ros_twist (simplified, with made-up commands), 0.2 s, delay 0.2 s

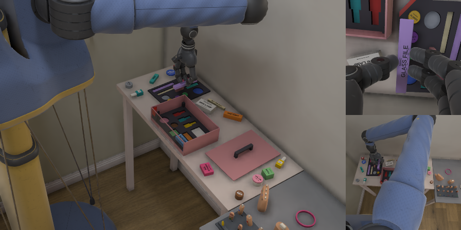R 692 -74 126, 0 -1 -100, 10 100 -1, 15, tips 0 -19 176, 15 18 178, -15 18 178. Camera -453 -1245 1325, 51 56 -65, 76 -65 4

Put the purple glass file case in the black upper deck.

twist: {linear: {x: -0.028, y: 0.243, z: -0.071}, angular: {x: 0.00, y: 0.00, z: 0.01}}
gripper: {position: 0.000}
thumb: {thumb_x: 0.000, thumb_y: 0.000, thumb_z: 0.000}
index: {index_x: 0.000, index_y: 0.000, index_z: 0.000}
middle: {middle_x: 0.000, middle_y: 0.000, middle_z: 0.000}
